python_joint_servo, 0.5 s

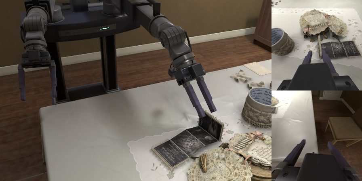R joints 9 4 4 0 -41 0, 631 -265 66, 75 -12 -66, -16 -99 0, 80. L joints -2 117 139 -15 -46 21, 874 183 57, 70 16 -69, 22 -98 0, 34. Torso joints 493. Camera 1347 -224 522, -77 30 -56, 36 93 0
right.servo_j([0.161, 0.004, 0.004, -0.004, -0.714, 0.001])
right.gripper.move(0.080)
left.servo_j([-0.036, 0.117, 0.139, -0.256, -0.799, 0.364])
left.gripper.move(0.034)
torso.move(0.493)

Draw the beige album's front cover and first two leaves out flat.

left.servo_j([0.081, 0.121, 0.142, 0.128, -0.876, 0.178])
